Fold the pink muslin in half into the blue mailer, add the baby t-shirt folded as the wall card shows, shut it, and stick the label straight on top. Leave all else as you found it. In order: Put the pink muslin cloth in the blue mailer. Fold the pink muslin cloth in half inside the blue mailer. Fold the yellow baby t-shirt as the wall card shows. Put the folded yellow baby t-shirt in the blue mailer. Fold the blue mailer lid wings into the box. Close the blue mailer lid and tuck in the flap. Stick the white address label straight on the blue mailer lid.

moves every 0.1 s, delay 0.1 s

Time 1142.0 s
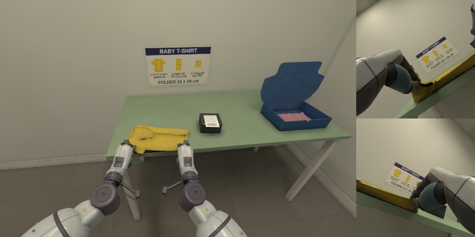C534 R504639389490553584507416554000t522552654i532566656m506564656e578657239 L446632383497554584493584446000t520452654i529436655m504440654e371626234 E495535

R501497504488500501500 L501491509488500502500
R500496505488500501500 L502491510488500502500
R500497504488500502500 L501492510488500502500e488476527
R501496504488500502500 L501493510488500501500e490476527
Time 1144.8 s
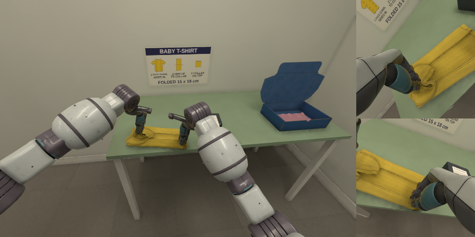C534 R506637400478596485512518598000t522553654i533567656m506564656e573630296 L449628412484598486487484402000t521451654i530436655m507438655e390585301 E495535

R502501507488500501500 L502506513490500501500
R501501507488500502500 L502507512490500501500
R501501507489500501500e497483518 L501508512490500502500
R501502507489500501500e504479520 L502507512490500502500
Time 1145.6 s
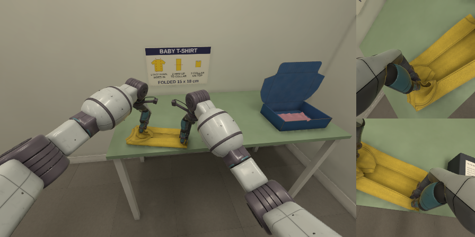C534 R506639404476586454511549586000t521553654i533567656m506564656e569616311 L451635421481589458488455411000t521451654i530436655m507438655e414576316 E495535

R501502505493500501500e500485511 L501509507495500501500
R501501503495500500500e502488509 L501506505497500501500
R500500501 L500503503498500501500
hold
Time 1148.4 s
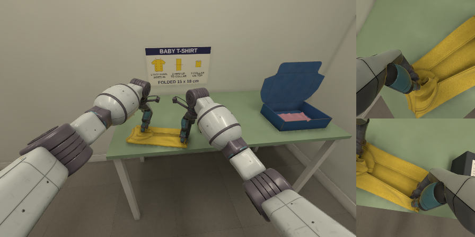C534 R507639406476582448510556582000t521553654i533567656m506564656e569611315 L451638427480587455488453413000t521451654i530437655m507438655e426573320 E495535

L500500505
R500500500 L500500503501500500500
R500500501 L500499502
hold
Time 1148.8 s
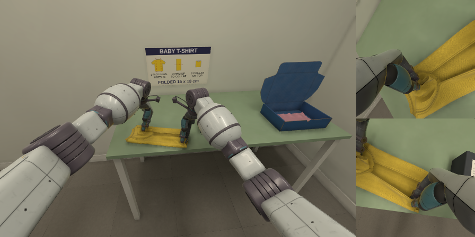C534 R507639406476582448511556582000t521553654i533567656m506564656e569611315 L451638429480588458488455412000t521451654i530437655m507438655e427572321 E495535

hold
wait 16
Rt503523490i496484492m501492494 Lt503474489i499516493m499506495
Rt501503497i497498497m500504498 Lt502493496i500500498m498495498
Rt500488499i498511500m500513500 Lt501508499i500488501m499487500
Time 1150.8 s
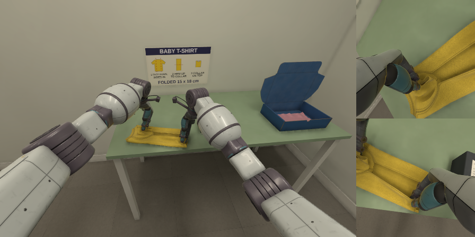C534 R507640407476582448511556582000t521554653i531568656m506565656e569611315 L451638429480588458488455411000t520450654i530436655m506437655e427572321 E495535

Rt501484500i499509499m500512499 Lt501511499i500489499m500486500
Rt501484501i499508499m500510499 Lt501513501i500488499m500488501
Rt500493501i500502499m500503499 Lt500507500i500495499m500495500
Rt500499500 Lt500502500m500499500
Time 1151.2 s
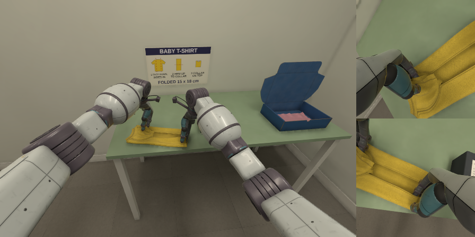C534 R507640407476582448511556582019t522538653i530578654m506578654e569611315 L451638429480588458488455411018t521461653i530423654m506422654e427572321 E495535

Lt500499500i500501500m500501500
Rt500501500
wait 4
R501498502 L501498503501500499500
R501496505501499500500 L501496506
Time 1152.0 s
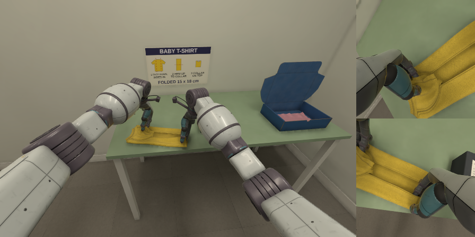C534 R507639407476582448511556582018t522539653i530577654m506577654e569610315 L452637430480589458488455411018t521461653i530423654m506423655e427572321 E495535

R502493508502499499500 L502493510502500499500
R502492510503499499500 L502491512503499499500
R501490510504499499500 L502489511504499498500
R500490509505498498500 L500489509504499498500
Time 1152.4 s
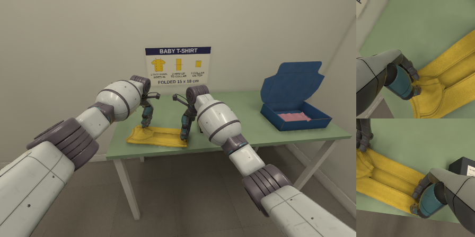C534 R507636411477584451510553584018t522539653i530577654m506577654e568608317 L452634434483590461488459410018t521461653i530423654m506423655e430569322 E495535

R498490508505497498500 L498489508504500498500
R498490507506495498500 L498490507504500498500
R498491506506495498500 L499491506505500498500
R499491506506495497500 L499491505505499498500
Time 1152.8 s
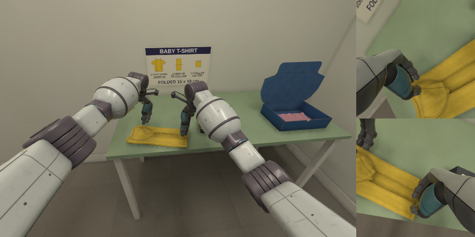C534 R507632414483588456506545589018t522539653i530577654m506577654e569606318 L452630437485593467488465407018t521461653i530423654m506423655e427569322 E495535

R498491505505495498500 L499491504504499498500
R499492504505495498500 L498492503504499498500e486499497
R499494503505496498500 L499494502504500498500
R499494502505496498500 L498494501504500498500
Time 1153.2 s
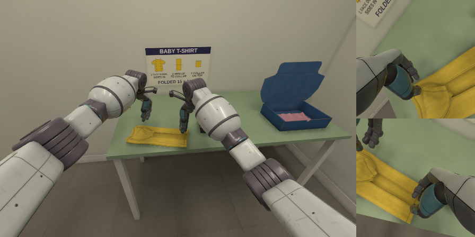C534 R507630416488591461502539592018t522539653i530577654m506577654e569604319 L452627439488595472488470405018t521461653i530423654m506423655e423569321 E495535

R499495501504497499500 L499496500503500498500
R500498500503498499500 L500497500
L500499500501500499500
R500500500500499500500 L500500500
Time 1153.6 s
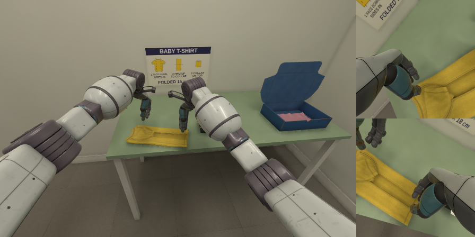C534 R506628416491594466499534594018t522539653i530577654m506577654e571605319 L451625439490596475487474404018t521461653i530423654m506423655e419570319 E495535

hold
hold
hold
R500500499 L501500499 B501500500
